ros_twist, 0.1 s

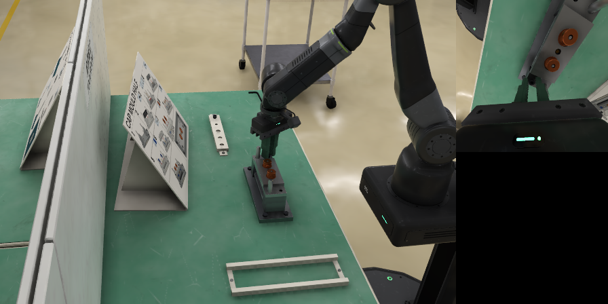R 447 -154 89, 0 0 -100, 87 50 0, 15. Base. Camera 797 1026 917, -16 -81 -56, -99 17 4

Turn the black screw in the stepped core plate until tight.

twist: {linear: {x: 0.000, y: 0.000, z: 0.000}, angular: {x: 0.00, y: 0.00, z: 0.00}}
gripper: {position: 0.000}
cmd_vel: {linear: {x: 0.000, y: 0.000}, angular: {z: 0.00}}
